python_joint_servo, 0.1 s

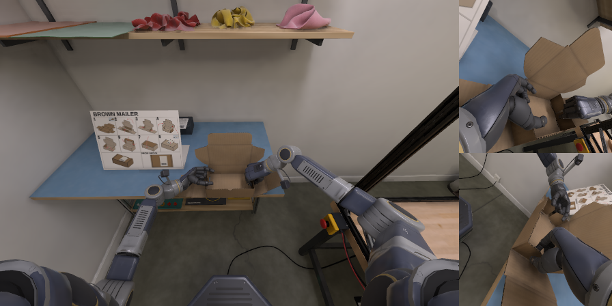R joints 42 60 -85 76 90 -64 -68, 513 -106 834, 13 0 -99, -1 100 0, 0, tips 14 41 123, 17 51 125, 6 45 63, -10 43 56, -22 42 51. L joints 58 20 -62 75 97 -52 2, 528 83 871, -1 -99 -16, -99 -1 11, 38, tips 15 -10 124, 15 -83 126, 6 -43 74, -10 -40 66, -21 -39 60. Torso joints 576. Base. Head 0 45. Camera 112 0 1440, 71 0 -71, 0 -100 0
right.servo_j([0.733, 1.046, -1.476, 1.324, 1.569, -1.109, -1.188])
right.gripper.move(0.000)
right.move_thumb(0.014, 0.041, 0.123)
right.move_index(0.017, 0.051, 0.125)
right.move_middle(0.006, 0.045, 0.063)
right.move_ring(-0.010, 0.043, 0.056)
right.move_little(-0.022, 0.042, 0.051)
left.servo_j([1.013, 0.344, -1.076, 1.308, 1.694, -0.909, 0.030])
left.gripper.move(0.038)
left.move_thumb(0.015, -0.010, 0.124)
left.move_index(0.015, -0.083, 0.126)
left.move_middle(0.006, -0.043, 0.074)
left.move_ring(-0.010, -0.040, 0.066)
left.move_little(-0.021, -0.039, 0.060)
torso.move(0.576)
base.move(0.000, 0.000, 0.000)
head.move(-0.002, 0.786)

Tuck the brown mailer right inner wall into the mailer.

right.servo_j([0.731, 1.044, -1.478, 1.321, 1.564, -1.104, -1.192])
right.move_thumb(0.022, 0.078, 0.100)
right.move_index(0.025, 0.015, 0.099)
right.move_little(-0.021, 0.041, 0.052)
left.servo_j([1.002, 0.339, -1.075, 1.258, 1.777, -0.898, -0.110])
left.gripper.move(0.040)
left.move_index(0.013, -0.086, 0.125)
head.move(-0.004, 0.786)
